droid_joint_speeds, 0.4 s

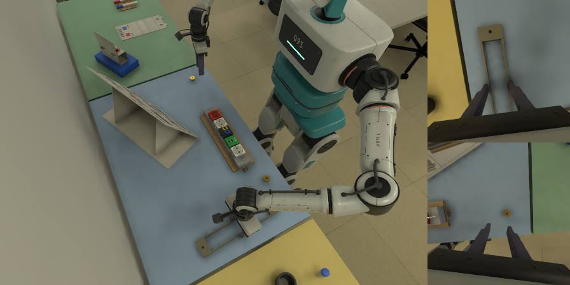R joints 108 80 -122 123 -96 76 -126, 346 -358 90, 0 0 -100, -19 -98 0, 47. L joints 81 54 -103 85 86 -70 38, 495 351 14, 1 0 -100, 11 -99 0, 59. Torso joints 387. Base. Camera 675 532 947, -22 -48 -85, -91 40 1

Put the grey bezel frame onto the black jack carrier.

[-0.02, -0.01, -0.01, -0.06, 0.00, -0.03, -0.03, 0.64, 0.07, 0.01, -0.04, 0.03, 0.03, -0.02, 0.01, 0.62, 0.000, 0.000, 0.000, 0.000]
